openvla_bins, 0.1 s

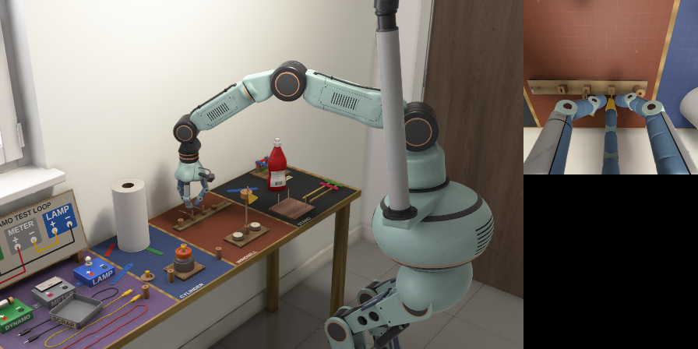R -222 90 2060, 0 91 42, -94 15 -31, 16, tips 0 -16 146, 14 8 147, -14 8 146. Camera 1021, 0 -91 -42

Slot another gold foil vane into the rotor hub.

128 129 129 128 128 128 29 128 128 128 128 128 128 128 128 128
